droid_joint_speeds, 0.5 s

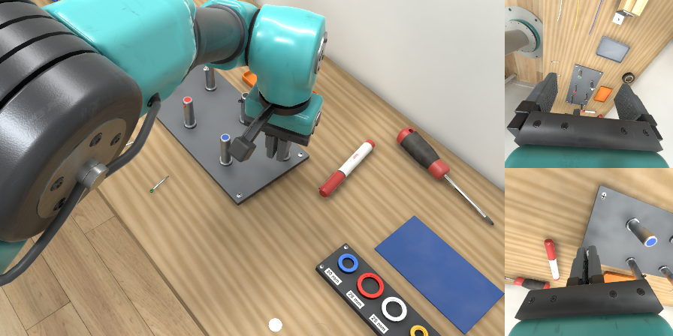R joints -19 60 75 -24 54 6, 736 -40 70, 0 0 -100, -48 88 0, 4. L joints -2 32 79 -22 72 -71, 674 358 296, 0 1 -100, 99 17 0, 94. Camera 408 -373 645, 38 45 -81, 79 -61 2

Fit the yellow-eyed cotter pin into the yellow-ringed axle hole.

[0.00, 0.02, -0.04, 0.00, 0.03, 0.00, 0.75, 0.00, 0.00, 0.00, 0.00, 0.00, 0.00, 0.00]
